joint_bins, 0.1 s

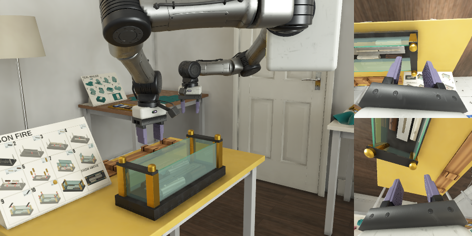R joints 33 56 -52 118 59 -92 135, 403 -292 1072, 0 0 -100, 99 12 0, 50. L joints 90 32 -124 112 76 -59 -130, 431 138 1072, 1 0 -100, 57 82 0, 50. Torso joints 577. Base. Camera 74 1080 1369, 27 -94 -23, -96 -27 -3

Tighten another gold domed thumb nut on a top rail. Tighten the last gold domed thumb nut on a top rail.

128 128 128 128 128 128 128 135 128 128 128 128 128 128 128 135 128 128 128 128
